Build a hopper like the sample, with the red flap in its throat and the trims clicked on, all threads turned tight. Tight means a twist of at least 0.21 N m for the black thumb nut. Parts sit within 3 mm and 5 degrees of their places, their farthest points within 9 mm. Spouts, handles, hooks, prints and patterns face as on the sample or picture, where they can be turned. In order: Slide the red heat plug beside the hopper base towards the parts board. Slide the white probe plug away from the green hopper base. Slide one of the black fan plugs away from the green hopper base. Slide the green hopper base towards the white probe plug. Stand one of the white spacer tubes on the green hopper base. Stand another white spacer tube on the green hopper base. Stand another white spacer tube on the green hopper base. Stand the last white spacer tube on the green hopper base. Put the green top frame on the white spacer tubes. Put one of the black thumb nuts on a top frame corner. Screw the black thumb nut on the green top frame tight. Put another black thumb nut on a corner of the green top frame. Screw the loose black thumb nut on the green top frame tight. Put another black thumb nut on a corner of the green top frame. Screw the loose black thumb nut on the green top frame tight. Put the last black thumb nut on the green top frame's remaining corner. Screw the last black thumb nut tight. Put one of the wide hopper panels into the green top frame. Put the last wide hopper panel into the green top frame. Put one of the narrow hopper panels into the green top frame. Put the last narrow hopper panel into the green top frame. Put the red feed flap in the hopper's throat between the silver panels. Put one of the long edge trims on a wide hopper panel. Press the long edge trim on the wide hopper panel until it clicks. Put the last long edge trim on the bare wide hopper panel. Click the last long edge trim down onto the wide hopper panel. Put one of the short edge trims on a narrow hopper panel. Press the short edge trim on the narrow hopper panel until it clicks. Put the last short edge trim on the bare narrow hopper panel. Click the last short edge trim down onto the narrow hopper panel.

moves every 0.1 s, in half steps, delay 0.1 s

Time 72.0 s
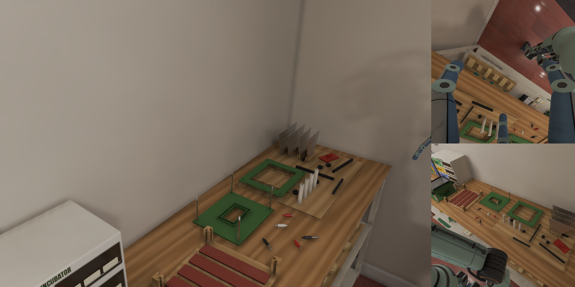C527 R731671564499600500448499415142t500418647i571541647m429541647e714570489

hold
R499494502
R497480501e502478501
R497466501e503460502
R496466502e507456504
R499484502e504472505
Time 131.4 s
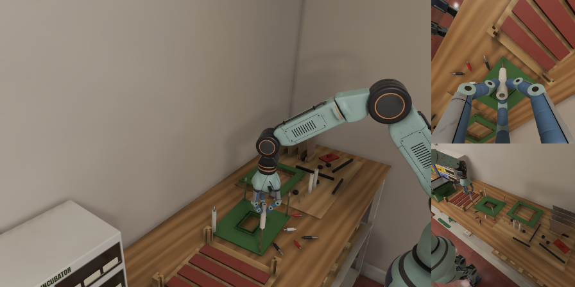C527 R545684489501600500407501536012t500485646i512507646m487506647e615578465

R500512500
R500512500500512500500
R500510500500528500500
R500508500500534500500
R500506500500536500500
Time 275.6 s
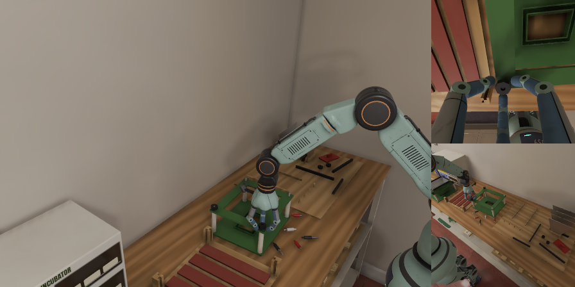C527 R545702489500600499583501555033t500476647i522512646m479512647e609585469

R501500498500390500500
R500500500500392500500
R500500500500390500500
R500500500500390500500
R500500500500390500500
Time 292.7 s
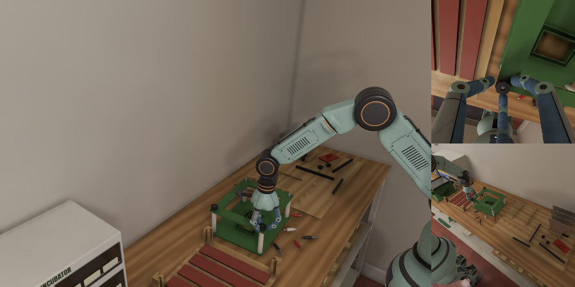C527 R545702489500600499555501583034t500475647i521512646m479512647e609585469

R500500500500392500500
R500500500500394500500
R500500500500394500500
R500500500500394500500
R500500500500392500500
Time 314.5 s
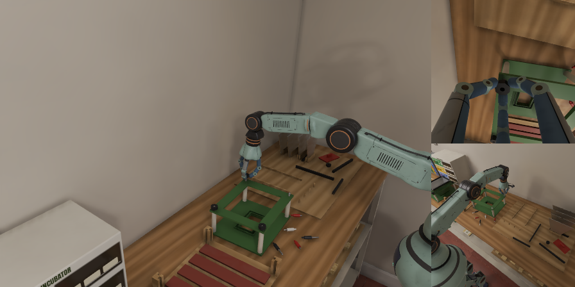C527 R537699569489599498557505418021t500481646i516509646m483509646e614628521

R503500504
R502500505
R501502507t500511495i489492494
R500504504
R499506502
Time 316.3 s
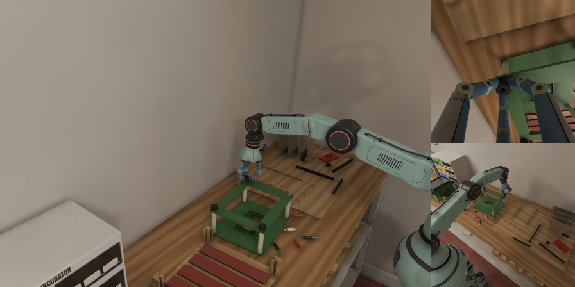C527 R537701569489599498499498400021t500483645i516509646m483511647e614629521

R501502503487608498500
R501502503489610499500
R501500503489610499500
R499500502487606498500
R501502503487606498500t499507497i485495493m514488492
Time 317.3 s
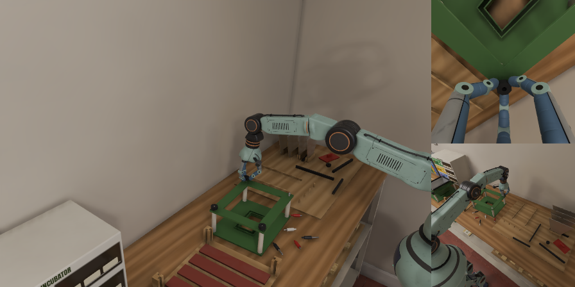C527 R537701569490599498411492545021t500483645i518509647m485511646e614630521

R502502505489608499500i483497492m511489493
R502502505488608501500
R502500505488608501500
R502500505489608499500
R503500504489608499500
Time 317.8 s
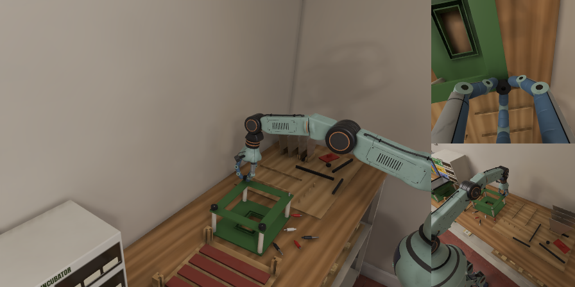C527 R537701569490599498490501600021t500481646i518508647m485509645e614630521

R503500504489610499500i483499493m510490494
R503500504489608499500
R503500504489608499500
R503500504489606499500
R503500504489608499500
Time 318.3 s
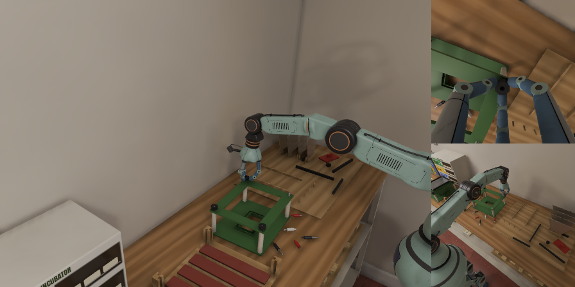C527 R537701569489599498579510560021t500480646i516508646m483507646e614630521

R502500501489608499500t500511495m513493494
R502500501489608499500
R502500501489600499500i488498495m514494494
R502500501494564499500
hold
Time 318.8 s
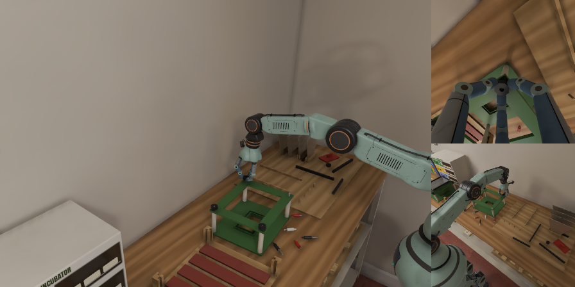C527 R537701569489599498595510470021t500480646i514509646m481507646e614629521

Ri489497495m516495493
hold
Rt500508496i492497496m512496495
Rt500503499i497499499m504498499
Rt500499500i501501500m499500500
Rt500497500i503502500m497501500
Rt500496500i504502500m497502500
Ri503502500
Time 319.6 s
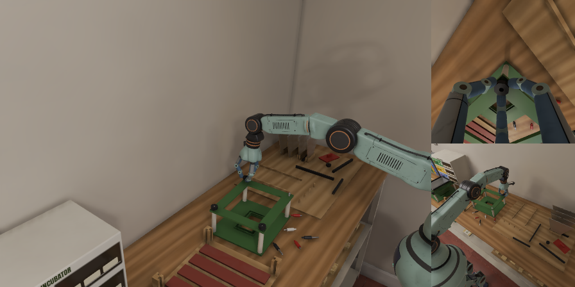C527 R537701570489599498594509466028t500477646i517511646m478509647e614629521

Rt500499500i503502500m499502500
Rt500499500i503501501m500502500
R500500500500492500500m500502500
R498500499504454500500i502500501
R498500499511414501500m500501500
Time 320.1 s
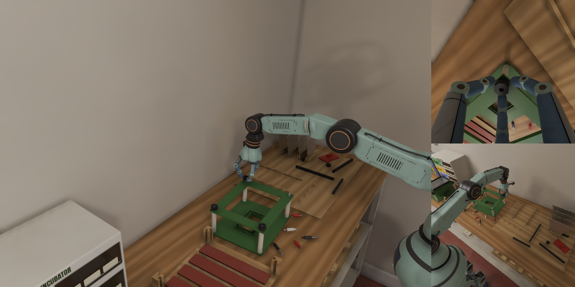C527 R537701570489599498598510480033t500475647i520512647m478511647e614630521

R498500499513396502500
R499498497511392501500m501501500
R501500498512392499500
R500500500512392499500
R500500500512390499500
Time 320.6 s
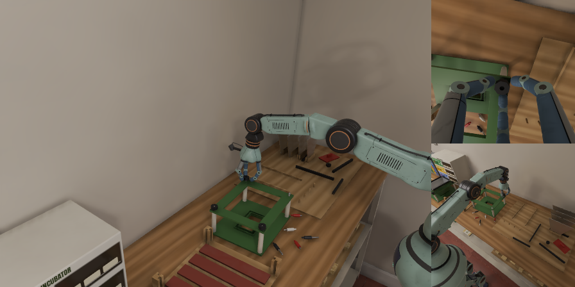C527 R537701569490599499568508573033t500475647i521512647m478512647e614629521

R500502500512392499500
R500500500512392499500
R500500500512392499500
R498500499512392499500
R498500499510392498500
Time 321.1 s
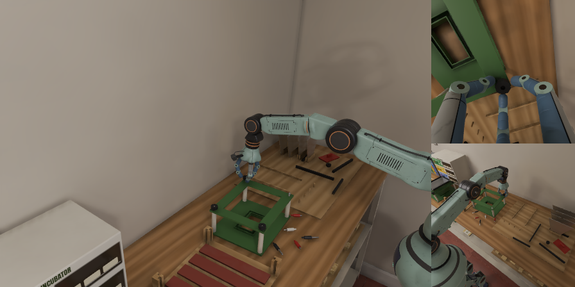C527 R537701569490600500472497596033t500475647i521512647m478513647e614629520

R500500500510392498500
R500500500511390496500
R500498500511392496500
R500502500510392498500
R500500500510390498500
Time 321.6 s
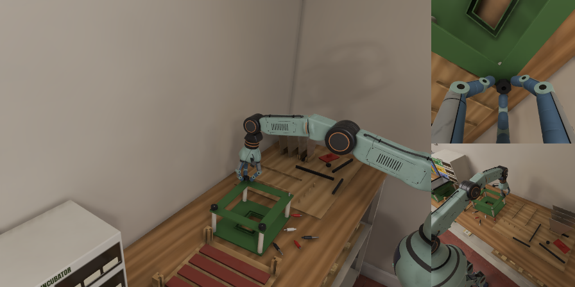C527 R537701569492600501404492526033t500475647i521512647m478513647e613630520

R500500500511390496500
R500500500511392496500
R500500500511392496500
R500500500511390496500
R501500498511392496500
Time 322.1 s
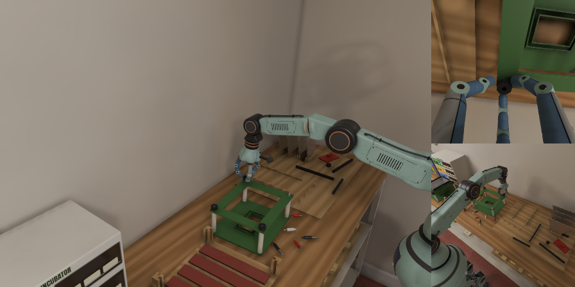C527 R537701569492600503429496429033t500475647i521512647m478513647e613629520

R500500500509394495500
R500498500509392495500
R500500500510390494500
R500500500512392495500
R500500500509392495500
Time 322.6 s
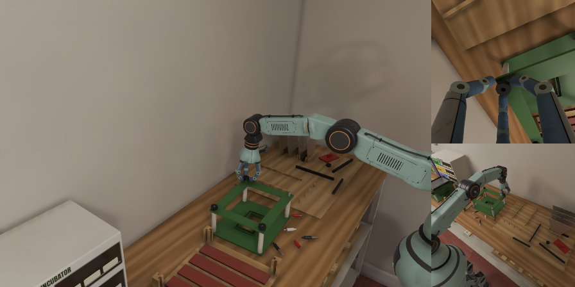C527 R537701569493600504523506403033t500475647i521512647m478513647e613628519

R500500500509398495500
R500500500505438498500
R500500500501478498500
hold
hold
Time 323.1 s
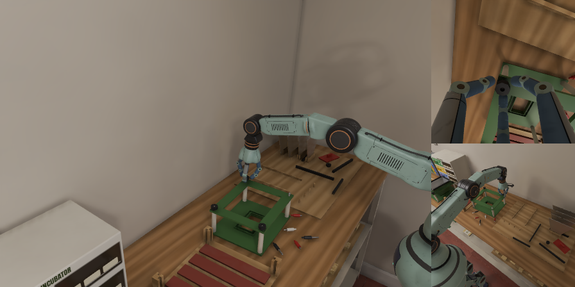C527 R537701569493600504567508426033t500475647i521512647m478512647e613628519

Rt500505500i495497500m505497500
hold
Rt500505500i495497500m505497500
Rt500505500i495497500m500500499
Rt500500499i497499500
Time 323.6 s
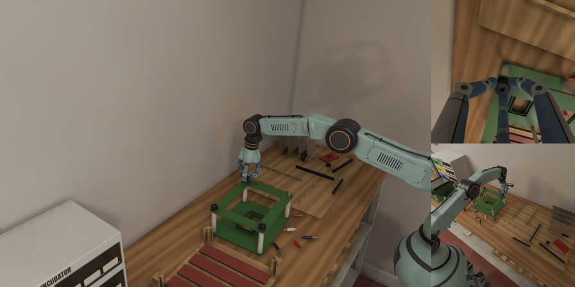C527 R537701569493600504567508426025t500480647i516509648m480511647e613628519

Rt500504498i494497497m508495497
R500500500t500508496i491494494m513492494
Ri491494495m513492495
R500498500499508502500i491495495m512493495
R500498500498546504500
R499500502496586504500i490495495
R499500502493604505500
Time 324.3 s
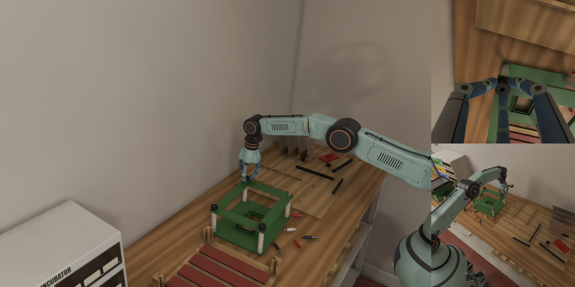C527 R537701569492600504547508412023t500481646i516508647m483511647e613627519

R499498502491608505500t500508497i488494494m512491494
R500498500491610505500t500509496i486493493m513490493
R499500502493608505500t500510496i485493492m514489492
R501500503493610505500
R501498503493610505500
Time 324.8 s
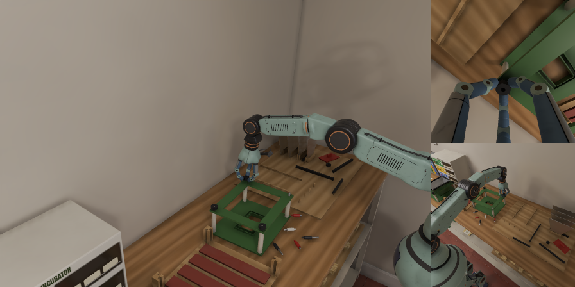C527 R537701569493600504449500414022t500482646i516509647m483511647e613628519

R499498502493610505500t500509496m514489492
R499500502492608507500
R501500503492610507500
R501498503493610505500
R499500502493610505500
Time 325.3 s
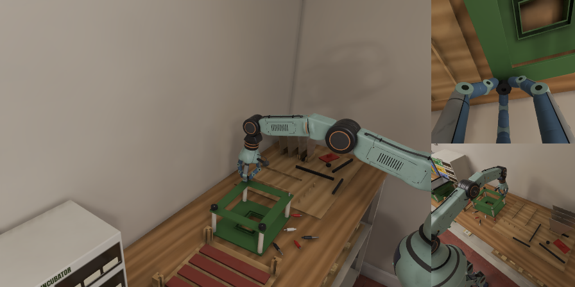C527 R537701569493600504400493500021t500482646i517509647m484511647e613629519

R501500503492610507500i483494492m513490493
R501500503492608507500i482494491
R501500503493608505500
R501498503493610505500
R501498503492610507500
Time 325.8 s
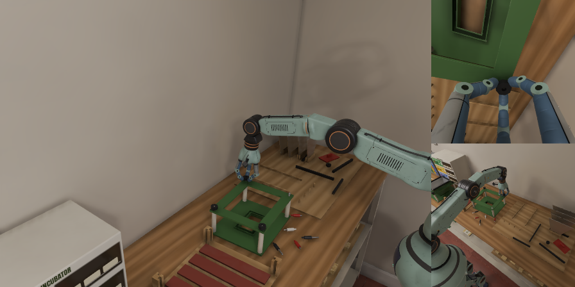C527 R537701569493600504449493586021t500482646i517509647m484510647e613628519

R500500504492610507500
R500500504493610505500
R501500503493608505500
R501500503493608505500
R501500503493610505500
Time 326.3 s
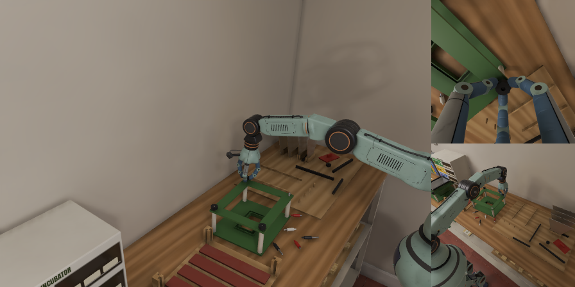C527 R537701569493600504548500588021t500481646i516508647m484509647e613629519

R501500503493608505500
R501500503492610507500
R501500503492610507500i483495491m513493494
R501500503493610505500
R501500503494602504500
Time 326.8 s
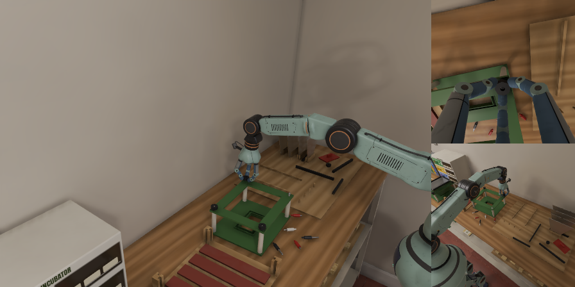C527 R537701569492600503600508504022t500481646i515508646m483509647e613628519

R502500501496564503500
hold
Ri485494492m515494493
hold
Rt500508497i489495494m512495495
Rt500503499i496498498m504498499
Rt500499500i501501500m499500500
Rt500497500i502502500m497501500
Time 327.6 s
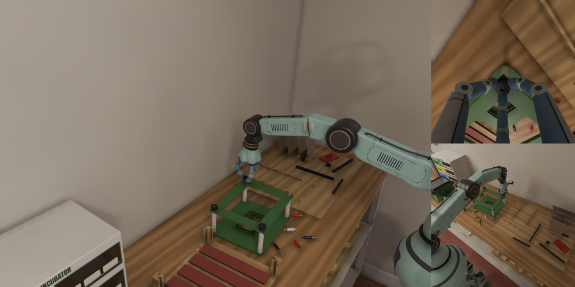C527 R537701569492600504594508466023t500480647i516509646m482509647e613628519

Rt500496500i504503500m496502500
hold
Ri503502500m498502500
Ri502501500m500502500
R498500499500494500500i502501500
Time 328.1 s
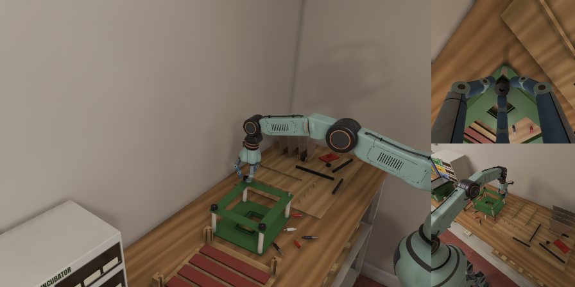C527 R537702569492600504594509466033t500475647i520512646m477511647e613628519

R498500499504456497500
R498500499506414496500
R501500498507396495500
R500500500507390495500
R500500500507392495500
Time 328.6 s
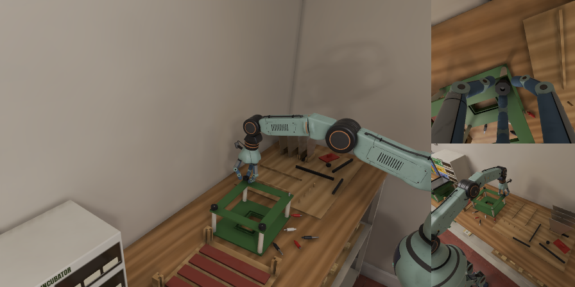C527 R537701569493600504595506530034t500475647i521513646m478512647e613628519

R500500500509392495500
R500498500509390495500
R500498500507390495500
R500500500507392495500
R500502500507392495500
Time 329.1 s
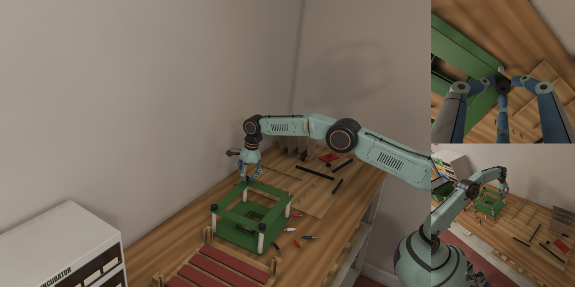C527 R537701569493600504524498597034t500475647i521513646m478512647e613628519

R500500500507390495500
R500500500507390495500
R500500500507392495500
R500500500509392495500
R500500500509390495500
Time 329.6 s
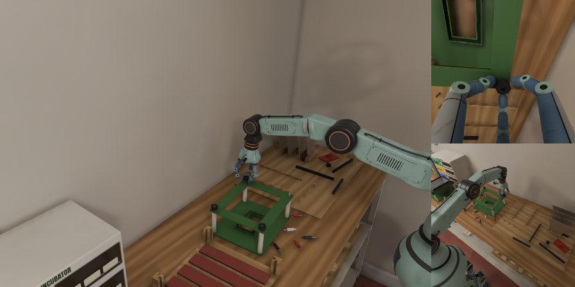C527 R537701569493600504429492570034t500475647i521513646m478512647e613628519

R500500500507390495500
R500500500508394493500
R500500500509392495500
R501500498507390495500
R500500500507392495500
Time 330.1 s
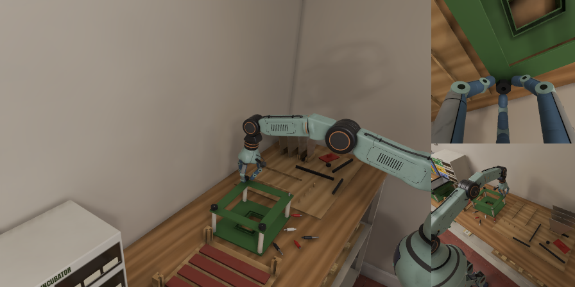C527 R537701569493600504404494473034t500475647i521513646m478512647e613628519

R500500500509392495500
R500500500509392495500
R500500500509392495500
R500500500508394493500
R500498500508390493500
